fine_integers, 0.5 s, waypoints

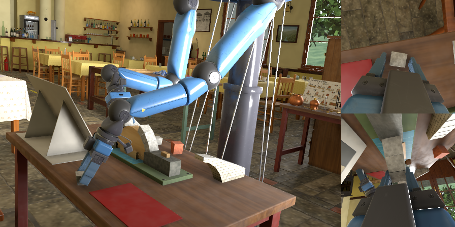R 424 -116 927, 0 63 -77, -100 0 0, 39. L 686 69 824, 43 -16 -89, -34 -94 0, 64. Base. Camera 1118 947 1227, -64 -74 -20, -77 64 8
42423,-11561,92669,-18250,18232,6527,3918,68611,6888,82356,29285,-5198,7041,6418,0,0,0

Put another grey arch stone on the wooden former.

42531,-11544,92701,-18200,18179,6546,6419,68632,6860,82443,29286,-5196,7036,2818,47,-29,1
